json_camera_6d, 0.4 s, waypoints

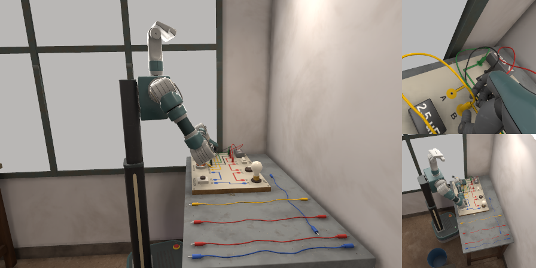R 60 142 1532, -5 95 32, 83 -14 54, 11, tips 18 29 107, 17 67 108, 6 44 75, -10 40 66, -22 39 59. Base. Camera 1323, -2 -98 -22
{"arm": {"position": [0.060, 0.142, 1.532], "rotation": [-0.550, -0.297, 0.781, 0.833, -0.137, 0.535], "gripper": 0.011, "thumb": [0.018, 0.029, 0.107], "index": [0.017, 0.067, 0.108], "middle": [0.006, 0.044, 0.075], "ring": [-0.010, 0.040, 0.066], "little": [-0.022, 0.039, 0.059]}, "base": [0.000, 0.000, 0.000]}

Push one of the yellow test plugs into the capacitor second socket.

{"arm": {"position": [0.059, 0.140, 1.532], "rotation": [-0.550, -0.297, 0.780, 0.833, -0.137, 0.535], "gripper": 0.004, "thumb": [0.018, 0.034, 0.107], "index": [0.019, 0.061, 0.108], "middle": [0.006, 0.044, 0.075], "ring": [-0.010, 0.041, 0.066], "little": [-0.021, 0.039, 0.059]}, "base": [0.000, 0.000, 0.001]}
